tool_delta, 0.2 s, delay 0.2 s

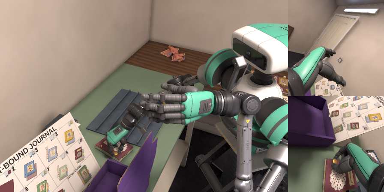R -73 938 914, -1 100 0, -86 -1 -51, 6, tips 14 32 124, 16 60 125, 6 45 63, -10 43 56, -22 42 51. L 51 369 564, -89 11 44, 45 22 86, 96, tips 15 12 123, 21 -106 124, 4 -106 125, -13 -107 122, -28 -104 102. Base. Camera 979, 3 56 83, 100 -6 0

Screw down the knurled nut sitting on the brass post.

R501499495500500485504t500498500i500504500m500500500r500500500l500500500 L500500500 B500500500
